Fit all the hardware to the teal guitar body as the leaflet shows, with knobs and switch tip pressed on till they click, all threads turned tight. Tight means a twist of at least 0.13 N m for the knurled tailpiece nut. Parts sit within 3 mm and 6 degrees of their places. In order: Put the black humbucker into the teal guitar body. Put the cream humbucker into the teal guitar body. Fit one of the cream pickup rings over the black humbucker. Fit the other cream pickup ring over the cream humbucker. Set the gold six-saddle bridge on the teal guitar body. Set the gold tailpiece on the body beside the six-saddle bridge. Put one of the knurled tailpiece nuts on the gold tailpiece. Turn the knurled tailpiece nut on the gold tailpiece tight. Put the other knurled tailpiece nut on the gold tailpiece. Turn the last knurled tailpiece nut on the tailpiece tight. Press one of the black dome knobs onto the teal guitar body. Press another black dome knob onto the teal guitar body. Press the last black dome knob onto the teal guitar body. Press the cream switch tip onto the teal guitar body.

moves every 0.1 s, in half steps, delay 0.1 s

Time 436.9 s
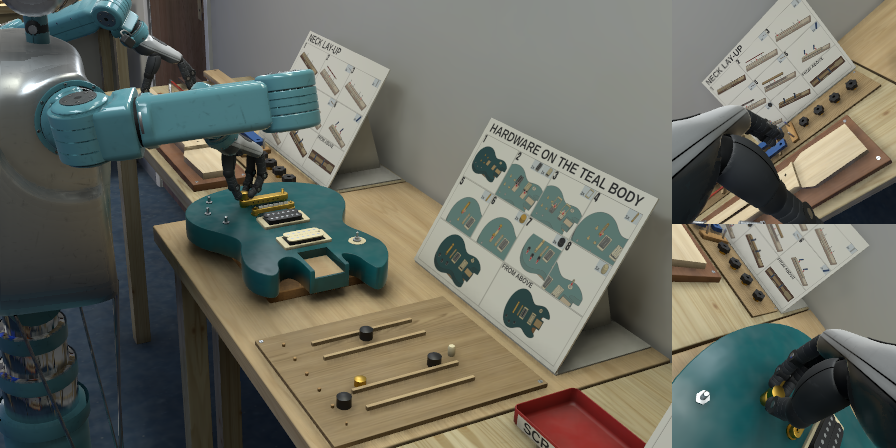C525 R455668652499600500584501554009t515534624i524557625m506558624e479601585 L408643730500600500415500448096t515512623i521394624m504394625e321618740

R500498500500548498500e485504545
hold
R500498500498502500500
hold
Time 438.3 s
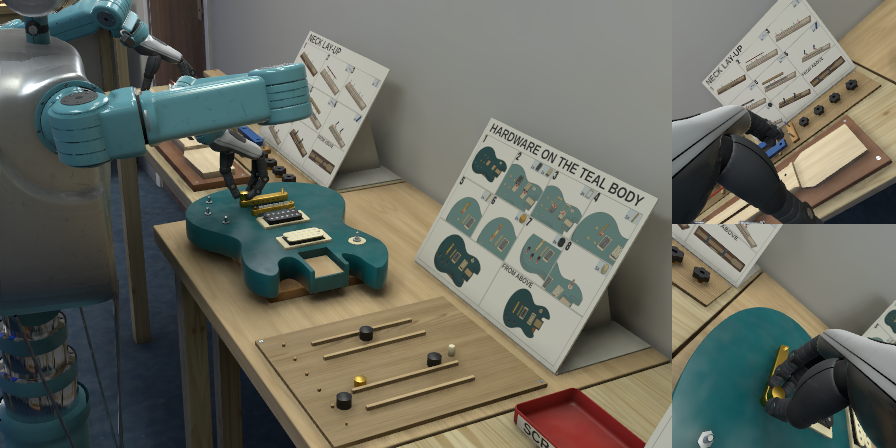C525 R455668652500600500596500527011t514532624i524559626m506559625e477601591 L408642730500600500415500448096t515512623i521394624m504394625e321618740

R500500498500420500500t500498500i500503500m500503500
R502500498500402502500t500497500i500504500m500504500e522484404
R502500498500396502500m500502500
R500500500500396500500i500504500m500502500
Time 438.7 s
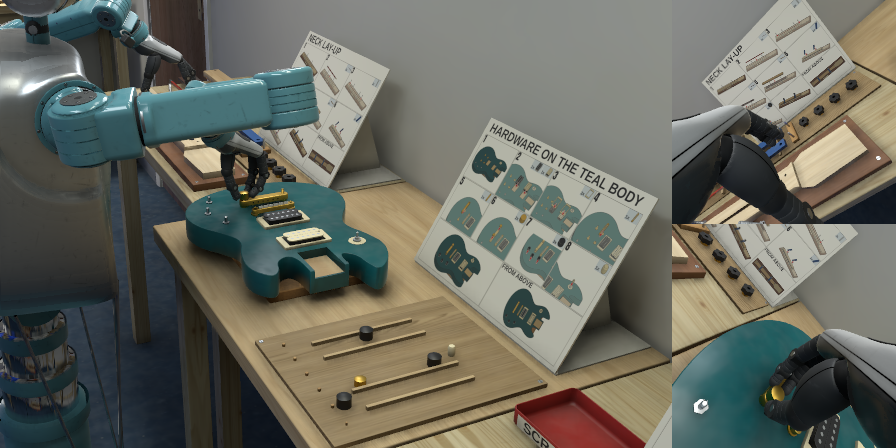C525 R456668652499600499567501574018t514530624i524562626m506563625e481598573 L408642730500600500415500448096t515512623i521394624m504394625e321618740

R500502498500398500500t501500500m500502500e502476434
R500500498500412502500t501500500
R500498500500430502500m501501500e493458486
R500500502500438502500
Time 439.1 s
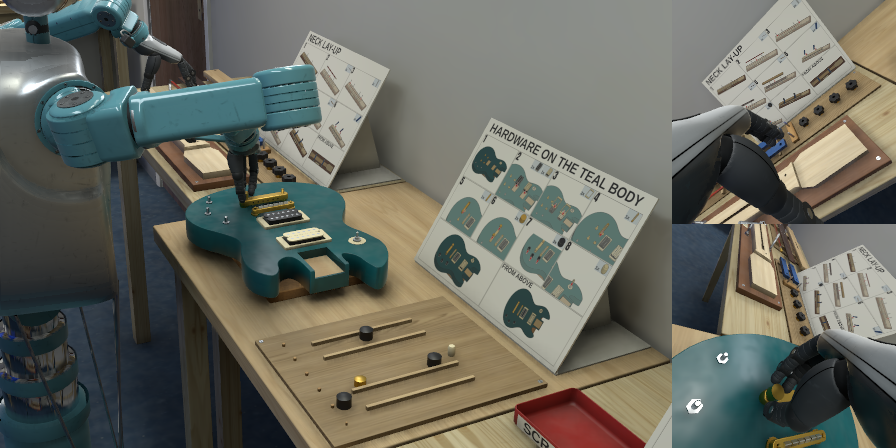C525 R455668651500600498504502600021t515529624i524565626m506565625e480592565 L408642730500600500415500448096t515512623i521394624m504394625e321618740

R504498502502440500500t500499500e498496504
R504500502502442500500e509546491
R502502500500442500500e513576491
R500500500500436500500e510584503
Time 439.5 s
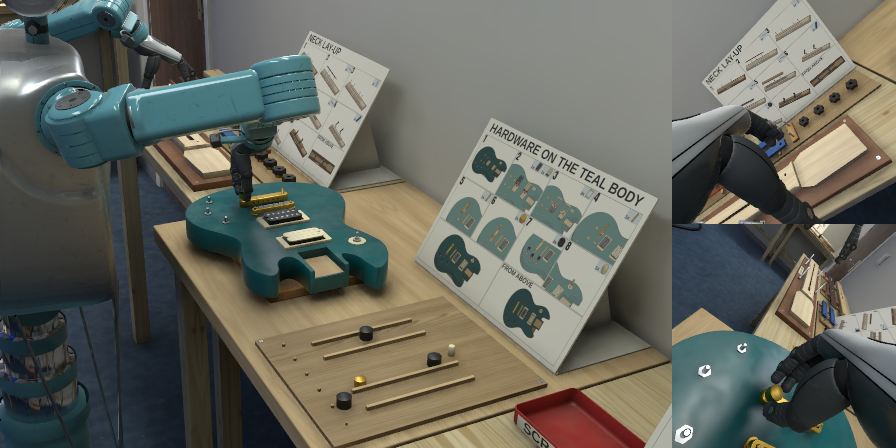C525 R456668652500600499467501594022t515528624i524565626m507565625e480594564 L408643730500600500415500448096t515512623i521394624m504394625e321618740

R498500500500420500500
R498500500498404500500
R500500502500398500500
R500500502500396500500
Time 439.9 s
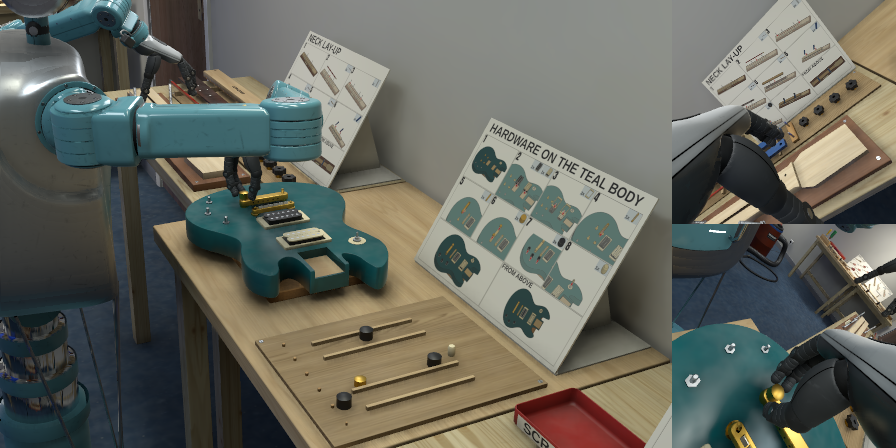C525 R456668652500600499416501554022t515528624i524565626m507565625e481611574 L408642730500600500415500448096t515512623i521394624m504394625e321618740

R498502502500396500500e478510596
R498502502498396498500
R500500502498396498500e466486594
R500500500500406498500
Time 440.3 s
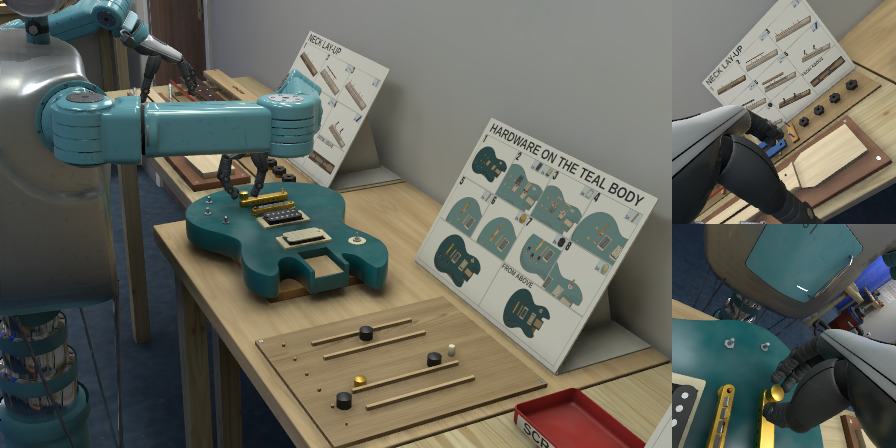C525 R455668652499600500402499481022t515528624i524565626m507565625e476612593 L408642730500600500415500448096t515512623i521394624m504394625e321618740

R502500500500444496500
R502500500500480496500
hold
hold
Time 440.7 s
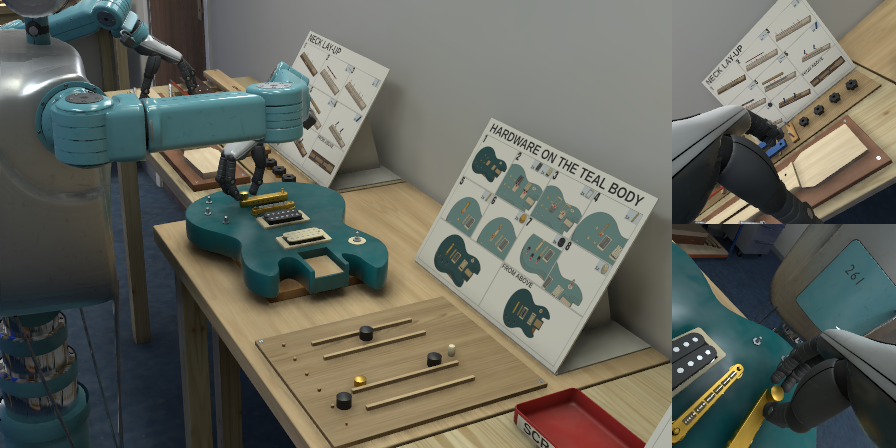C525 R456668652500600501414500449022t515528624i524565626m507565625e474611599 L408642730500600500415500448096t515512623i521394624m504394625e321618740

hold
hold
R500502500
R500504500
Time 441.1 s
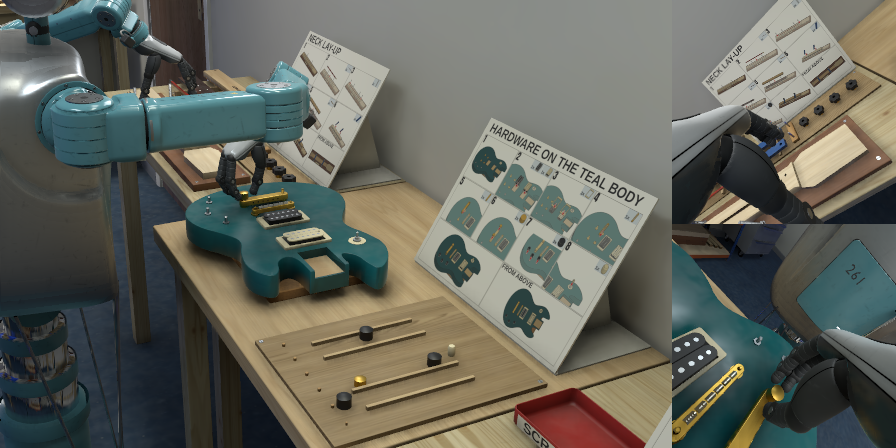C525 R456668652500600501414501449022t515528624i524565626m507565625e474611599 L408642730500600500415500448096t515512623i521394624m504394625e321618740

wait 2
Ri500499500
R500498500t500504500i500494500m500495500
R500498500498500500500
R500498500498502500500t500504500i500494500
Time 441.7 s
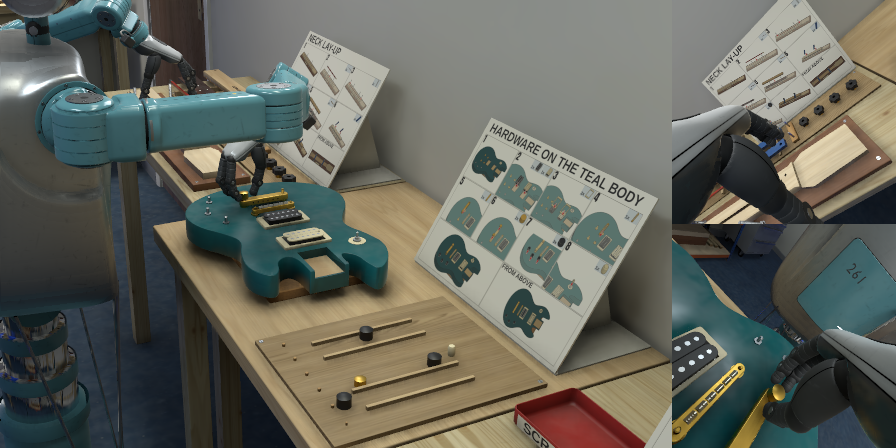C525 R456668652500600500414501449018t515530624i524562626m507563625e474611599 L408642730500600500415500448096t515512623i521394624m504394625e321618740

Rt500504500i500494500
Ri500499499m500501500
R500500500500508500500t500501500i499500499
R502500500500542500500t501504499i499495498m499497499e516496465
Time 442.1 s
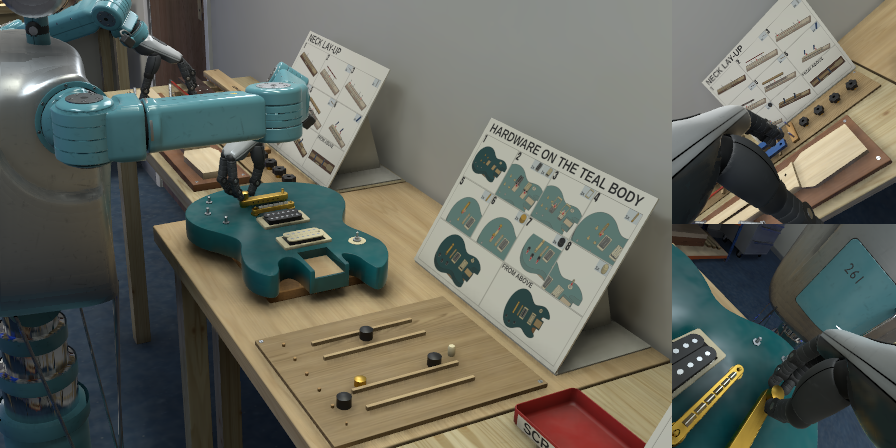C525 R456668652500600499414500449013t515533624i525559626m507561625e474611599 L408642730500600500415500448096t515512623i521394624m504394625e321618740

R502500498502578500500t501509497i498492498m499494498
R502500498502596500500t501511497i498491498m499493498
R500500500500602502500t501511497i498491498m500494498e528496410
R500500500500604502500t502511496i498492497
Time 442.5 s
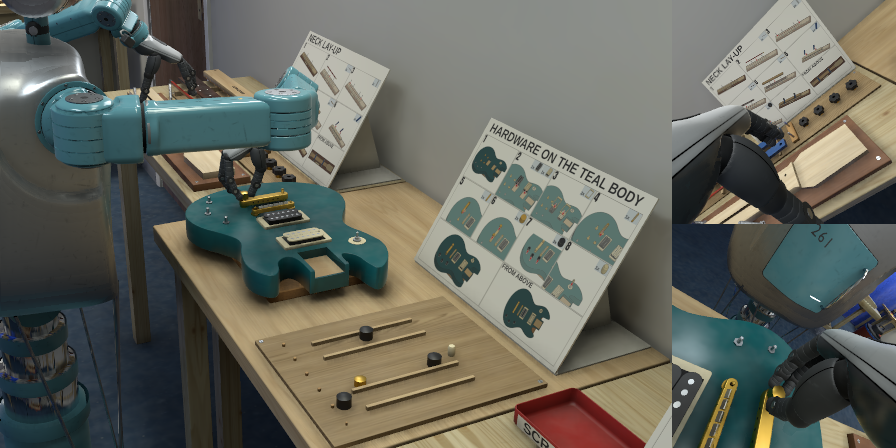C525 R456668652501600499400501504009t514535624i524558626m506559625e480611583 L408642730500600500415500448096t515512623i521394624m504394625e321618740

R502500500502604500500e516480411
R502500500502602500500
R502498500502598500500e504456434
R502498500502584500500e499444456
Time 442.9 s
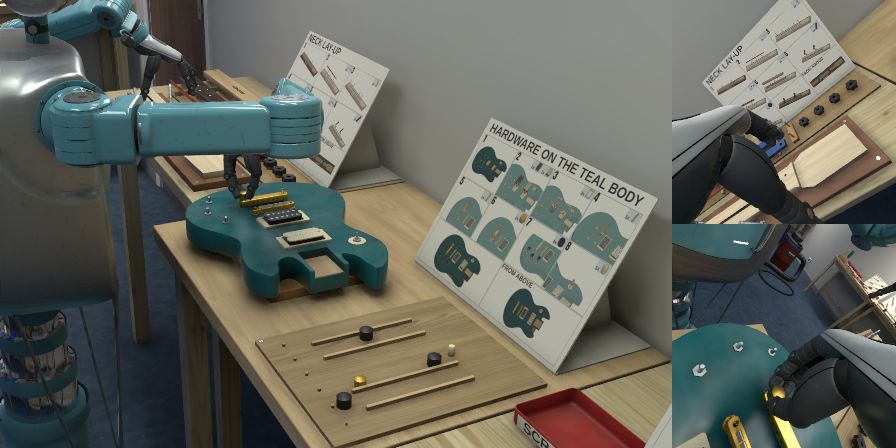C525 R455668651500600499430501571009t514535623i524558625m506559625e482605566 L408642730500600500415500448096t515512623i521394624m504394625e321618740

R502500500502570500500e495438478
R502500500502564500500
R502498500502560500500e490448503
R502500500500560500500
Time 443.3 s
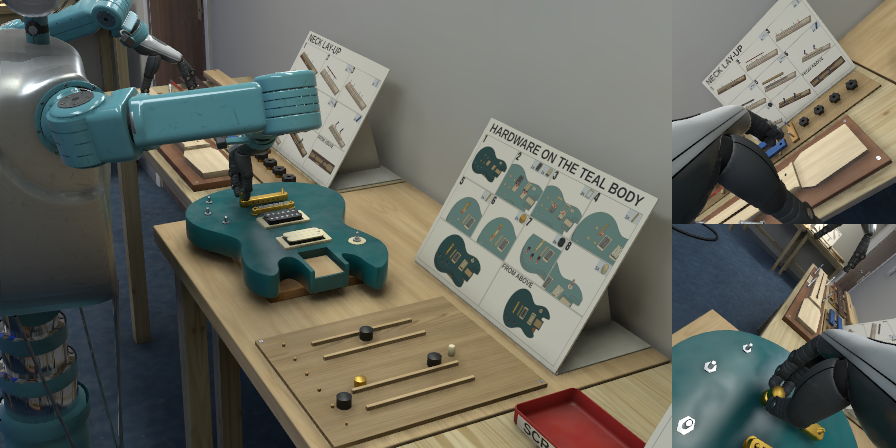C525 R455668651500600500475500597009t515535623i524558625m506559625e480593564 L408642730500600500415500448096t515512623i521394624m504394625e321618740

R502500500500560500500
R502500500500564500500
R502500500500580500500
R500500500500596500500e501522552
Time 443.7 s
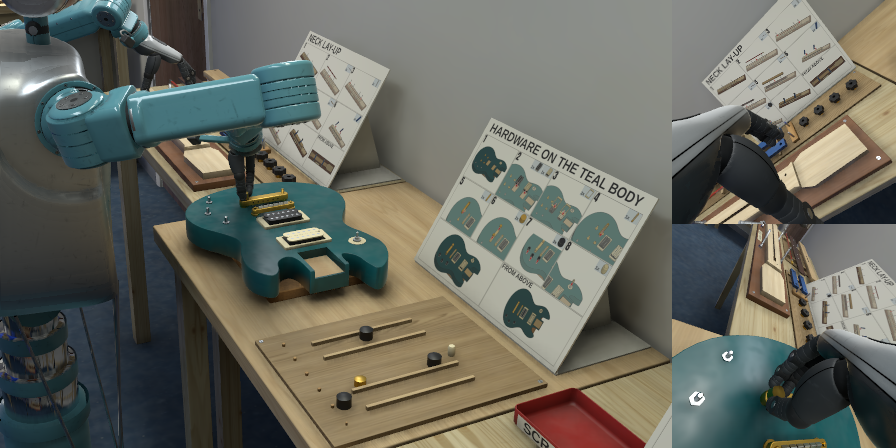C525 R455668651499600499520501598009t515535623i524558625m506559625e481596566 L408642730500600500415500448096t515512623i521394624m504394625e321618740

R500498500502604500500
R500498500500604498500e486510595
R502500500500604498500
R500498500500594498500e476512590
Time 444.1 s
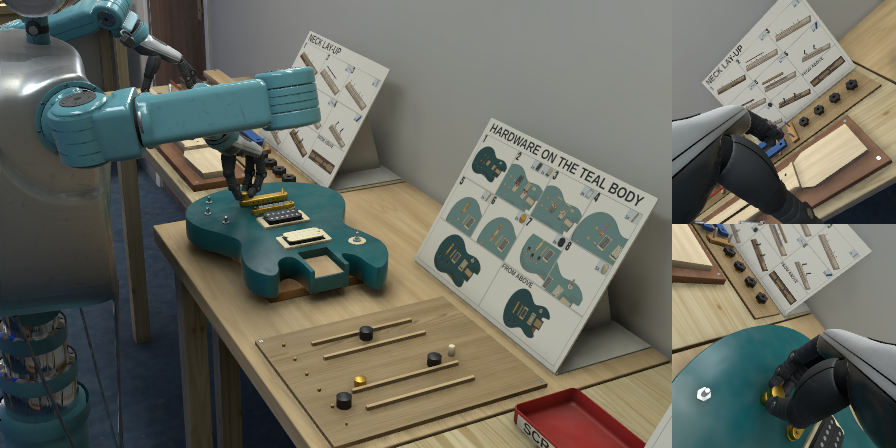C525 R455668652499600500582500558009t515534623i524558625m506559625e479600585 L408642730500600500415500448096t515512623i521394624m504394625e321618740

R500498500500558500500
hold
Rt502509497i499494498m500496498
Rt501507498i499495499m500497499
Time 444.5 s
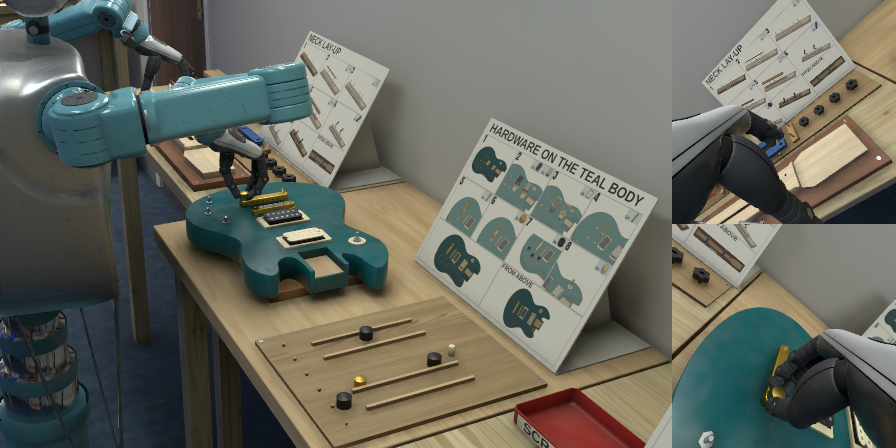C525 R455668652500600501597500526009t514534623i524557625m506559625e477601591 L408642730500600500415500448096t515512623i521394624m504394625e321618740

Rt501506499i499496499m500498499
Rt500502500i500499500m500499500
Rt500500499i500501500m500501500
Rt500499500i500501500m500501500
R500500498500490500500t500498500i499502500m500502500
R502500498500454500500t500498500i499503500m500503500
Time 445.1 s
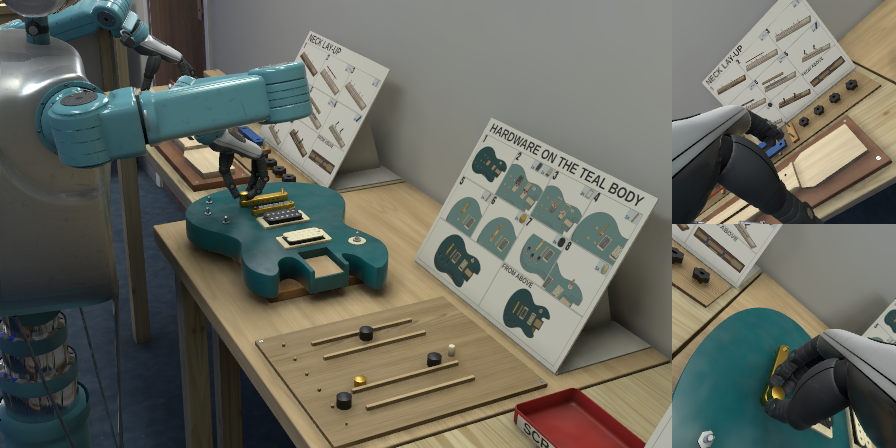C525 R455668652500600500596500529013t514532624i524559626m506560625e477601591 L408642730500600500415500448096t515512623i521394624m504394625e321618740

R502500500500418500500t500497500i500504500m500504500e521484424
R502500498500400500500t500499499i500503499
R500500498500396500500t500499500e514486405
R500500500500396500500t501499500i500503500m500501500
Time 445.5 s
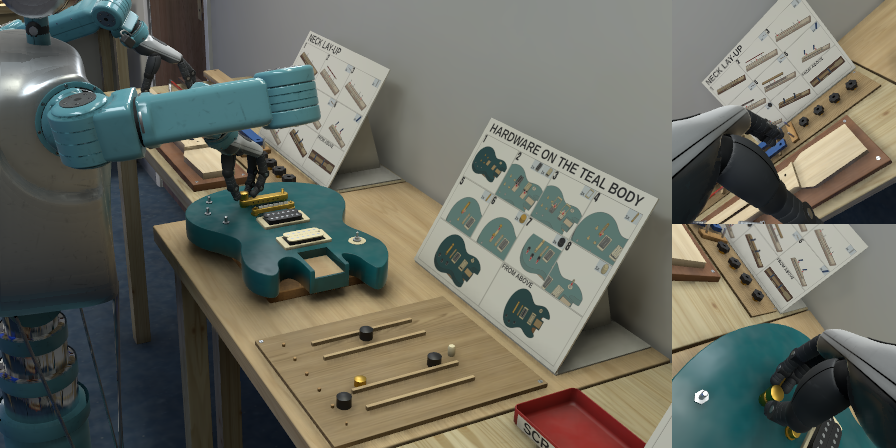C525 R455668651500600500565500576018t514530623i524563625m506564625e480599578 L408642730500600500415500448096t515512623i521394624m504394625e321618740

R502500500500400500500t501499501m500501500
R502500500500416502500t501499501e494462468
R502500500500432502500
R500498500500442502500
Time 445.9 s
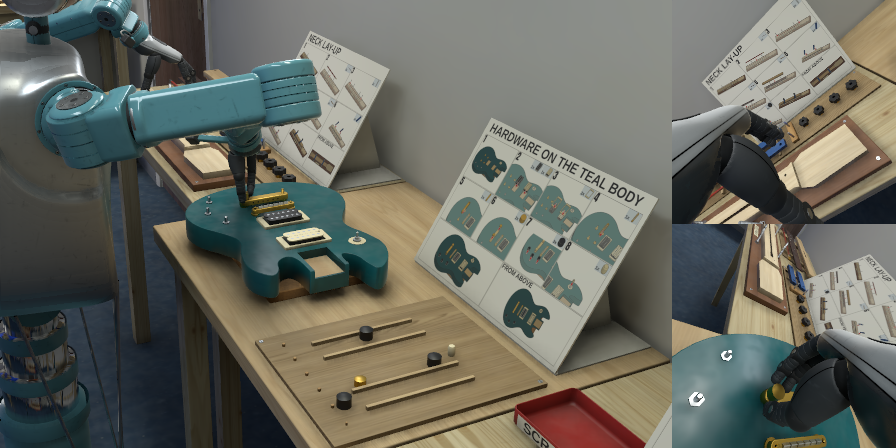C525 R455668651500600499499501600022t515529624i524565626m506565625e480591565 L408642730500600500415500448096t515512623i521394624m504394625e321618740

R502498502502446502500
R504498504502446500500e508530493
R502502502500444500500e515572489
R500502498500444500500e514586493
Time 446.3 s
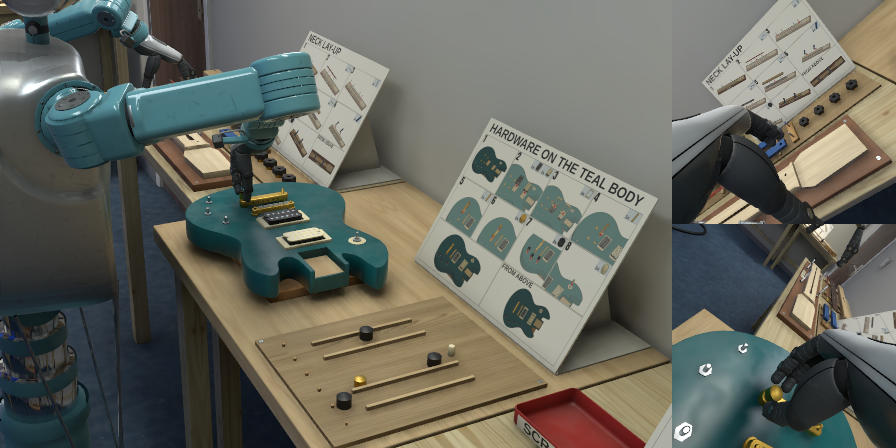C525 R456668652500600500460500592022t515529624i524565626m506565625e481596564 L408642730500600500415500448096t515512623i521394624m504394625e321618740

R500500500500432500500e507580516
R500500500500412500500
R498502502500400500500
R498502502500396500500
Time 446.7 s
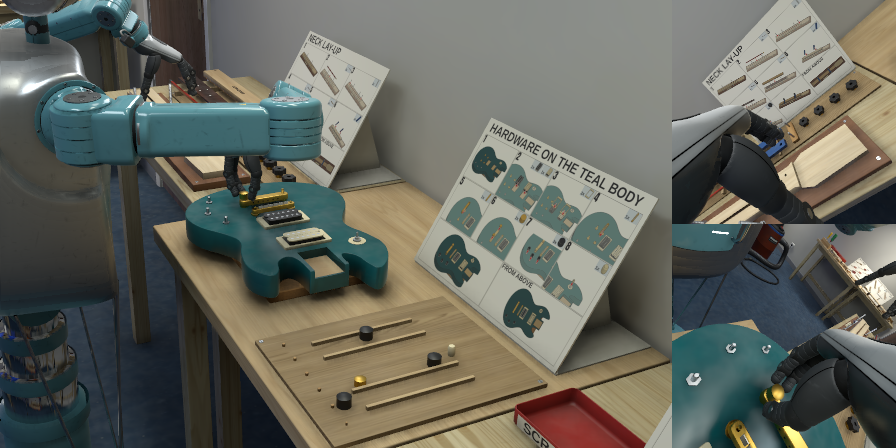C525 R456668652500600500415500553022t515529624i524565626m506565625e481610572 L408642730500600500415500448096t515512623i521394624m504394625e321618740

R500500502500396498500e482512595
R500500502500396498500
R498500502498396498500e468492596
R498502500498398498500e464484591
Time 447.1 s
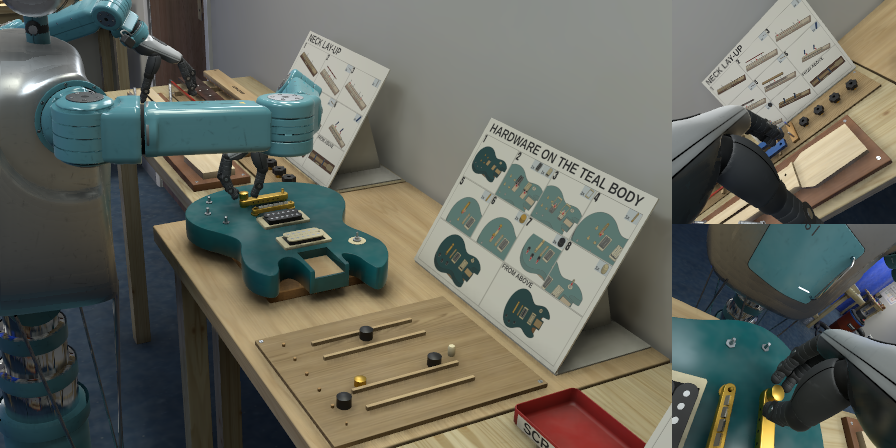C525 R456668652499600501401499489022t515529624i524565626m506565625e479612586 L408642730500600500415500448096t515512623i521394624m504394625e321618740

R500500502500426496500
R502500500500466496500
hold
R502500500
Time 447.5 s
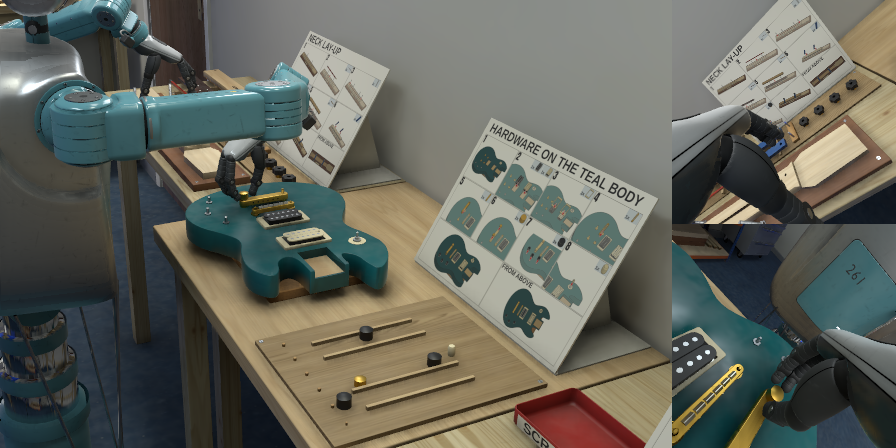C525 R456668652500600500414500448022t515529624i524565626m506565625e474610599 L408642730500600500415500448096t515512623i521394624m504394625e321618740

hold
hold
Rt500504500i500495500m500496500
R500502500500502500500t500506500i500494500m500495500
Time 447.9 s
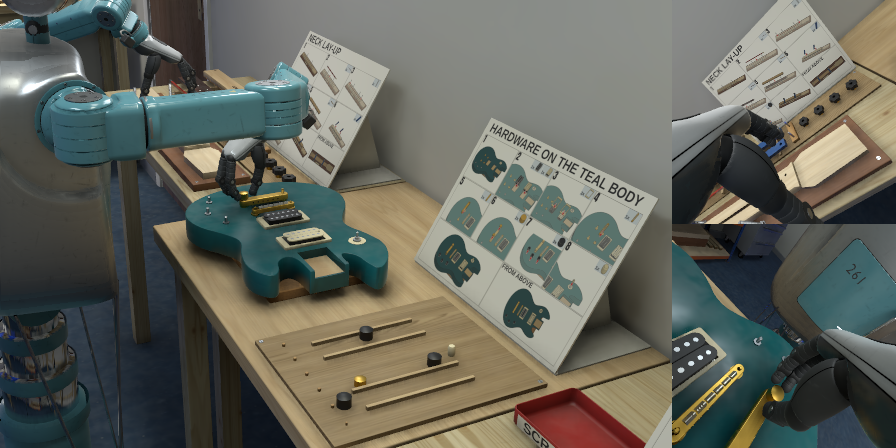C525 R456668652500600500414500448020t515529624i524565626m506564625e474610599 L408642730500600500415500448096t515512623i521394624m504394625e321618740

Ri500494500m500495500
R500500500t500505500i500494500m500495500
Rt500500499i500499500m500495500
R500500500500508500500t500505498i499497499m500498499
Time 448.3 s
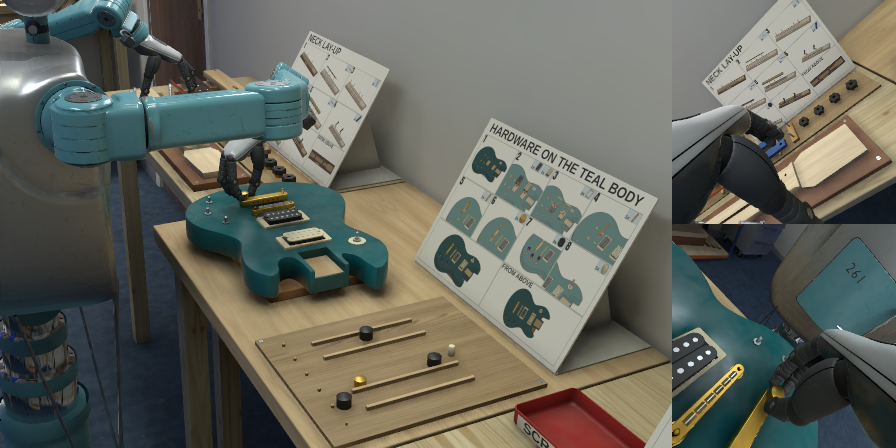C525 R455668652500600500414500449012t515533625i524559626m506560626e474610599 L408642730500600500415500448096t515512623i521394624m504394625e321618740

R502500500500542500500t501511496i499495497m500496497
R502500500500578500500e528498440
R502500498500598500500i499495498
R500498498502602500500t502510497i499494498
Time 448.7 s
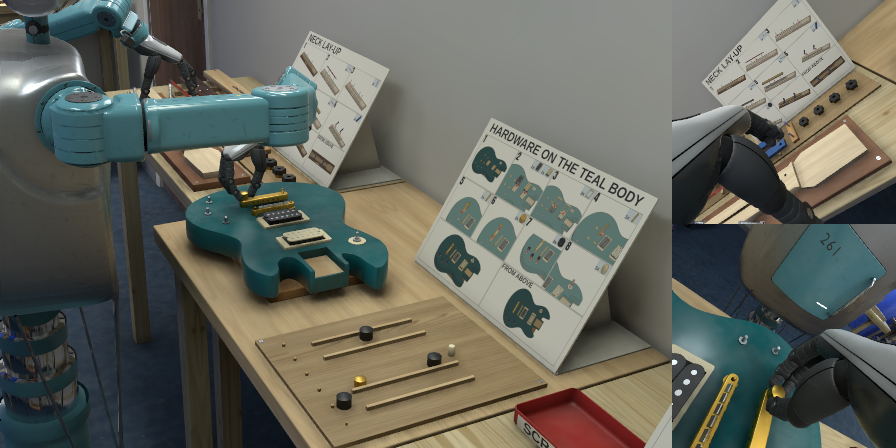C525 R456668652500600499400500495009t514535624i524559625m506559625e478610588 L408642730500600500415500448096t515512623i521394624m504394625e321618740

R500500500502604500500t503511497m499495498e524488406
R500500500500604500500t503513496i498493498m499494498
R500498500500600500500e509468423
R500498500502596502500
